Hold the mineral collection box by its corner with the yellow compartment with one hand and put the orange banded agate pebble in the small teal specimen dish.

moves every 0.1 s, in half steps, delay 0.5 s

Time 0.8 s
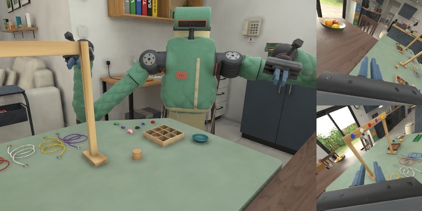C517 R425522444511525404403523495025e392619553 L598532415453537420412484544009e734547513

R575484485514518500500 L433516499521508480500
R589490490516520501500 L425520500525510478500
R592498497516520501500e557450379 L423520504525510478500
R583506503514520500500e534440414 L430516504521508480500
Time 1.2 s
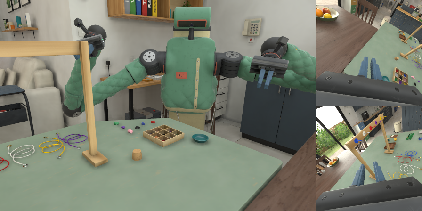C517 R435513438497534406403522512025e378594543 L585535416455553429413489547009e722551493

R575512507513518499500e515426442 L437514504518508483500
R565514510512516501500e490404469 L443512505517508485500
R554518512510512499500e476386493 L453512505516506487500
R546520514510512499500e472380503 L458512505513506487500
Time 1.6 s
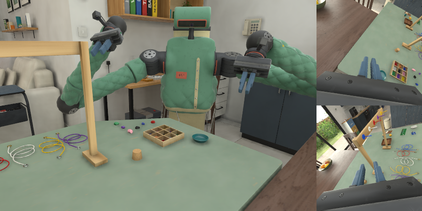C517 R452511435483545412406520528025e383581519 L569540415460571442414494551009e706552473

R543522512511510498500e482384502 L461510505513504487500
R544524513511510498500e491386499 L459512504513506487500
R541528518511512498500 L457512503513506487500
R543532522513514499500e508390491 L455516506514506486500
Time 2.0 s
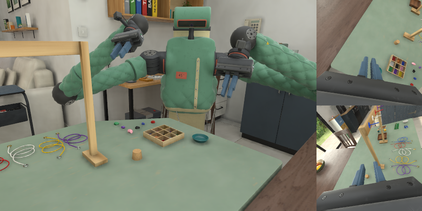C517 R467514436471552420411516542025e387563505 L556544415467583455417497556009e689550459

R543536522513514499500e518382491 L454518508514506486500
R547542527513516499500e529378486 L448518509517506485500e431486466
R551552535516518498500e543390476 L440520510519508482500e430456465
R553562540518522498500e555406465 L432526512523510480500e422444465
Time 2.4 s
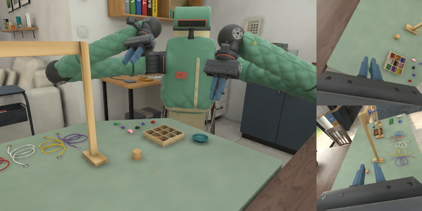C517 R476520438464557426415513551025e383537505 L547546416473590464419499559009e677548451

R551572542520524499500e565420457 L427530516525510478500e416428467
R550580541517520500500e570432458 L426536520526510476500e408430472
R548584540510512499500e568436464 L427538523526510476500e401446472
R545588537e569434469 L426540527527510477500e394456479
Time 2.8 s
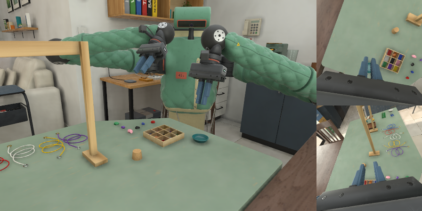C517 R486529443456563436422509562025e387512502 L536551417483596477422501563009e663545444

R540592534e572436471 L432544534527510477500e395452485
R536592532e576442469 L437548540523510480500e401472486
R528584526e563480463 L445548542513506487500e420510490
R522576525e542520459 L454550544506502494500e440532493
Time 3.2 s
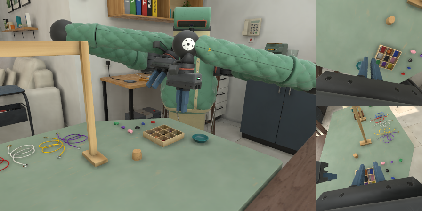C517 R496546451447570452433501574025e400493494 L520559420499600496428502569009e646530437

R514562522e523540465 L467542538
R510540514e511534476 L481526528
R506516509 L493510517
hold
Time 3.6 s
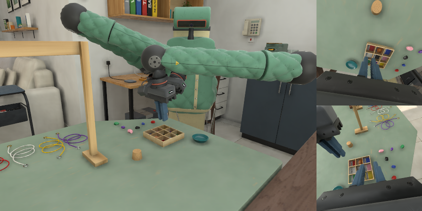C517 R504566457447570452433500575025e417478487 L506569428516598514433500574009e624520434

hold
L502498501
hold
hold
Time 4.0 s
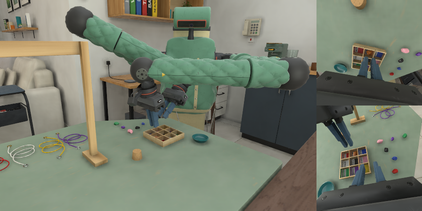C517 R506578461447571453433500575025e424481480 L499578435518597515433500574009e615524433

R503496502 L503494502
R503494502
hold
hold
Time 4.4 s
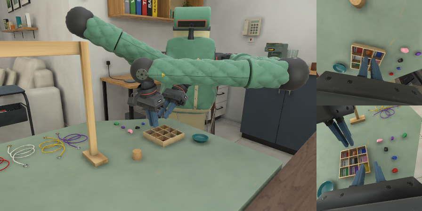C517 R506578461447571453433500574025e424482480 L499578435517597515433500574009e615525433

hold
R497504491 L504502501499502502500
R492512483 L506508502498502503500
R494526484 L509514501497500505500
R497536491 L509516501494498506500
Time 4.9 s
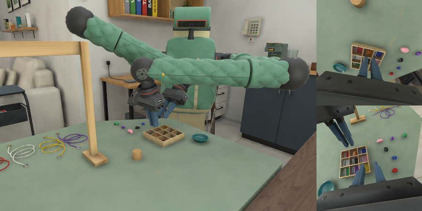C517 R507578461448571453433500574025e424482480 L499578435517597515433500574009e615525433

R498536496 L509518501494498506500
R500528500e503520488 L506516502494500506500
R503518502 L503512502497500505500
R503510502 L503508502498500503500
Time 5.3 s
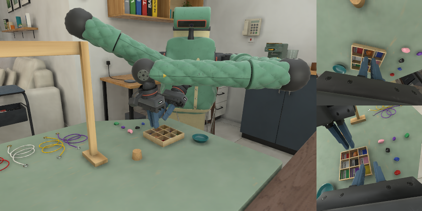C517 R505580458447571453433500575025e423483480 L500579435516598514434500575009e616525433

R502504501 L503504502
hold
hold
hold
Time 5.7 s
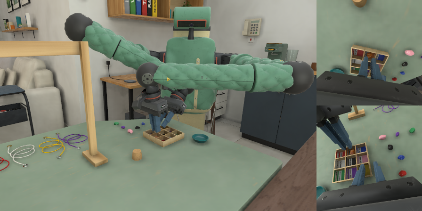C517 R505587457447571453433500574025e424488478 L501583435512599510433500574009e620528433

R502498501500500500475 L502502501
R502500501 L502508501
L501512503
L501512503499500502500
R502498501 L502510501
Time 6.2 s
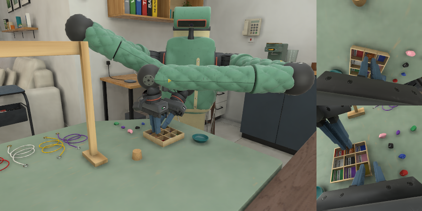C517 R505589457447571453433500574025e424489477 L501585435511599510433500574009e621529433

L502508501
hold
hold
hold
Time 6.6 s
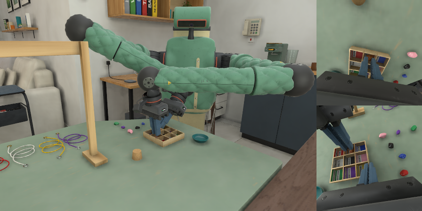C517 R505589457447571453433500574002e424489477 L501587435511599510433500574009e621530433

hold
L502498501500500500506
L503504502
L503510502
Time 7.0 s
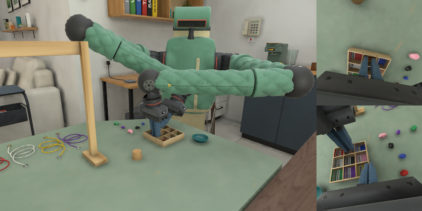C517 R505589457447571453433500574002e424489477 L501589435510599509433500574009e621531433

L503516502
L502522504499500502500
L502524504489500512500
L502518504480500523500
L502520504475500527500
R502498501500498500500 L502520504479500524500
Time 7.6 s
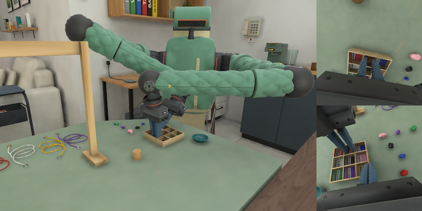C517 R505589457447571453433500575002e424489477 L501590435510599509433500574014e621532433

L504520505496500507500
L504520505516500484500
L501520506526500472500
R500498500 L501520506525500473500
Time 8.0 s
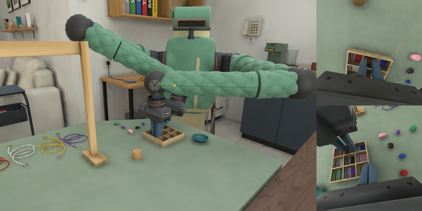C517 R505589457447571453433500575002e424489477 L501591435500600499433500574014e626533433

L502520504509500494500
L502518504487500515500
R503498499 L503518502477500528500
L502518504479500524500
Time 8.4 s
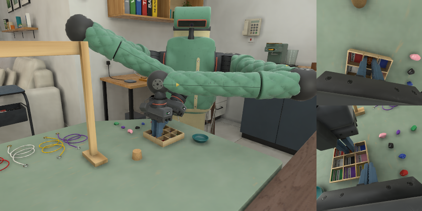C517 R505589457448571453433500574002e424489477 L501591435500600499433501574015e628534434

L502520504497500505500
R502498501 L502518504517500485500
L501518506527500475500
R500498500 L501520506524500475500
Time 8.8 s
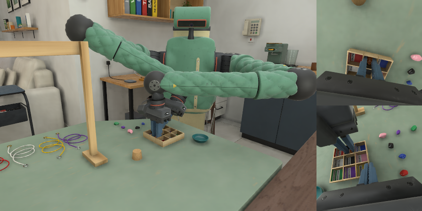C517 R505589457447571453433500574002e424489477 L501591435500600499433501574015e626534433

L502520504507500493500
L501518503487500515500
R503498499 L503518502478500526500
L503518502479500524500
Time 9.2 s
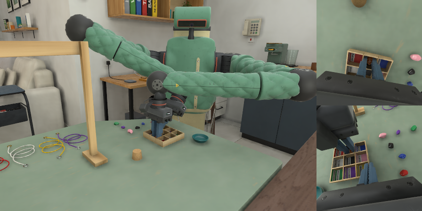C517 R505589457448571453433500574002e424490477 L501592435500600499433500574015e628535434

L501520503495500504500
R502498501 L501520503513500485500
R499498502500500500500 L498520503516500484500
hold
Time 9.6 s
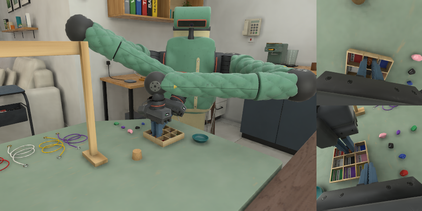C517 R505589457447571453433500574002e424490477 L501592435499600499433500574014e626535433

R502498501 L501518503
hold
L501518503500500500486
L499510502
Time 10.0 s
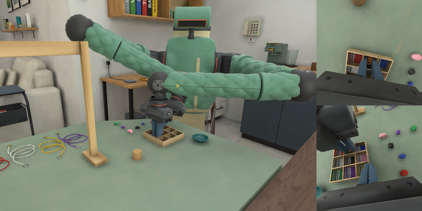C517 R505589457448571453433500574002e424490477 L501592435499600499433500575014e628536434

L499504502
L500498500
hold
hold
hold
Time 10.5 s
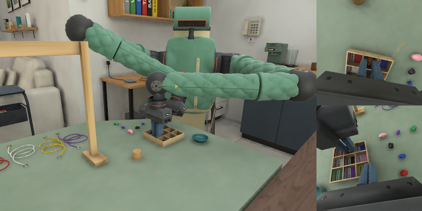C517 R505589457447571453433500574002e424490477 L501592435500600500433500574014e627535433

hold
L501488506
L501478506
L501466503
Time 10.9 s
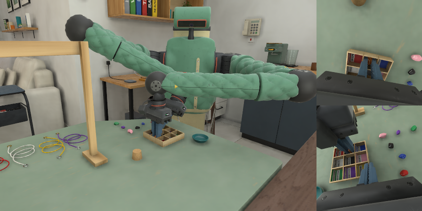C517 R505589457447571453433500574002e424489477 L501592435500600500433500574011e627535433

L506458502499500502500
L528448502492500509500
L554444502484500516500
L575456503482500519500
L587472503482500519500e617500530
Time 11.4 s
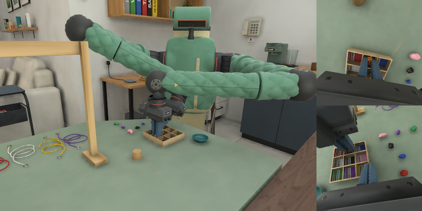C517 R505589457447571453433500574002e424489477 L501590435500600500433500574011e627534433

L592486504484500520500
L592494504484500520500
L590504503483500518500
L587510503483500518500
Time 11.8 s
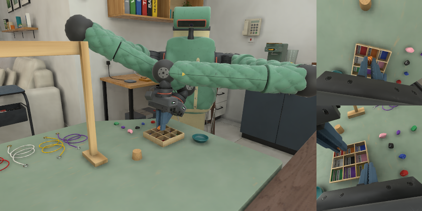C517 R505589457447571453433500574002e424489477 L507580436494600494433500574011e636530435

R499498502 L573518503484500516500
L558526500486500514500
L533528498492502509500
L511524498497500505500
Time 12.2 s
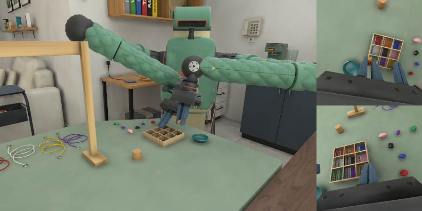C517 R505589457447571453433500574002e424489477 L526576436478596481433500574011e663531443

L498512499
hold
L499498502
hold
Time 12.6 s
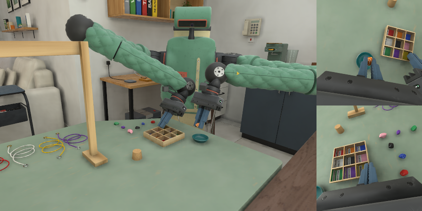C517 R505589457447571453433500574002e424490477 L542580436467590470433500574011e685538455

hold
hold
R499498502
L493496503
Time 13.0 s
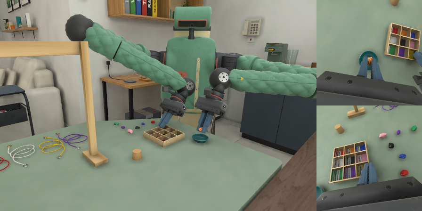C517 R505589457447571453433500574002e424490477 L544584435465588469433500574011e688540457

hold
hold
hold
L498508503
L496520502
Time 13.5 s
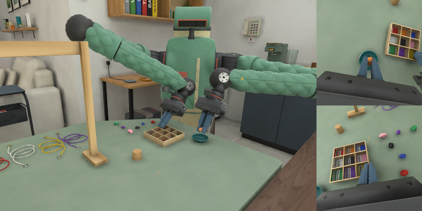C517 R505589457447571453433500574002e424490477 L544584435465588469433500574011e688541457

L496526502
L497524501498502499500
L497516501
L499510502
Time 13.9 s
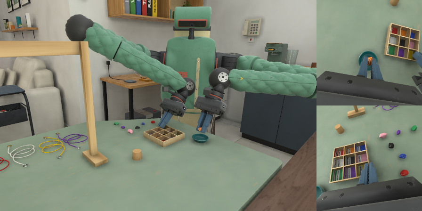C517 R505589457447571453433500574002e424490477 L543584435465588469433500574011e688540457

hold
hold
hold
hold
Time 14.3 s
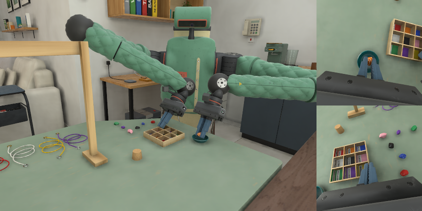C517 R505589457447571453433500574002e424490477 L543590435465588469434500575011e687543457

hold
hold
hold
L501498503500500500510
L501498503500500500509
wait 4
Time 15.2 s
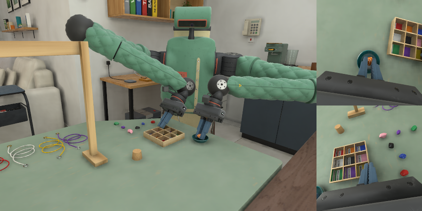C517 R505589457447571453433500574002e424490477 L543591435465588469434500575011e687544457

hold
hold
L499476504
L501452506e499472497
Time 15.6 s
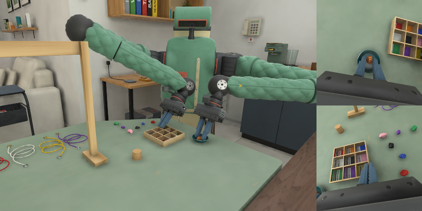C517 R505589457447571453433500574002e424490477 L543591435465588469434500575020e688544457

L508432513
L517424518
L523426523
L527438525
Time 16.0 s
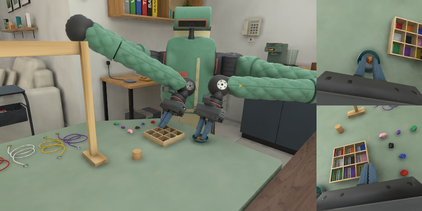C517 R505589457447571453433500574002e424490477 L543591435465588469434500575020e688544457

L522450525
L517466518
L509480511
hold
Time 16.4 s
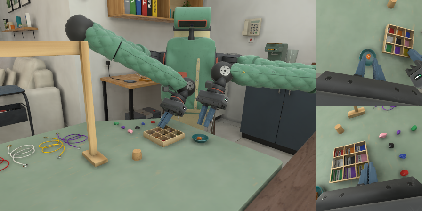C517 R505589457447571453433500574002e424490477 L546576438465588469434500575020e690537458

hold
hold
R499498502500500500516
hold
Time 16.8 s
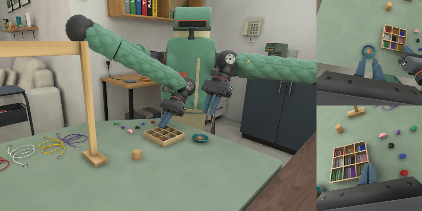C517 R505589457447571453433500574002e424490477 L551567442465588469434500575020e694531461

hold
hold
hold
hold
hold
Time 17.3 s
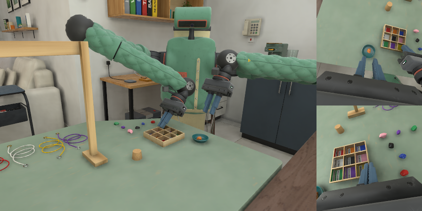C517 R505589457447571453433500574004e424490477 L551567442465588469434500575020e695531462

R498498503
R495498504
R495498504
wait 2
R502474504
R506448509
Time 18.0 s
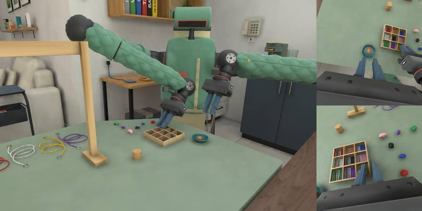C517 R505589457447571453433500574018e424490477 L551567442465588469434500575020e695531462

R518428519e505458513 L498496503
R529424529e522446510
R536426536e544420513
R539440538e553422511
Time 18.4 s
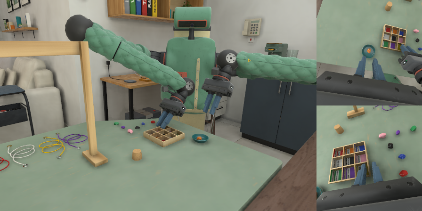C517 R504589457447571453433500574018e423490477 L551567442465588469434500575020e695531462

R534456532e541452504
R525468527e524478500
R512484515
hold
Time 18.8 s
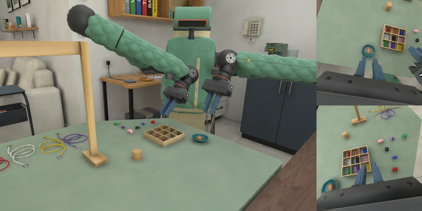C517 R509574462448571453433500574018e425480480 L551567442465588469434500575020e695531462

hold
R498498503
hold
hold
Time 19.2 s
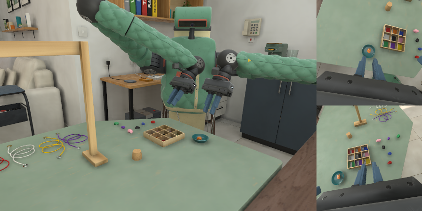C517 R516565468447571453433500574018e435467482 L551567442465588469434500575020e694531461

hold
hold
hold
hold
